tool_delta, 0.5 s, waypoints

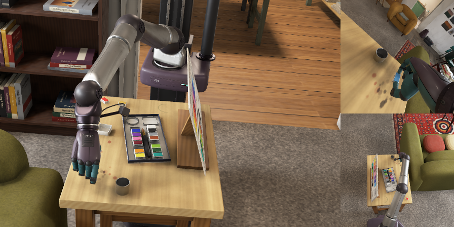R -150 799 933, 0 100 0, 13 0 -99, 14, tips 17 26 107, 17 66 108, 6 43 68, -9 40 61, -21 40 55. Base. Camera 818, 4 52 85, 100 -9 0

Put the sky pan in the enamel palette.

R541415490500500440486t500508497i501491496m500500496r500501496l500501497 B500500500
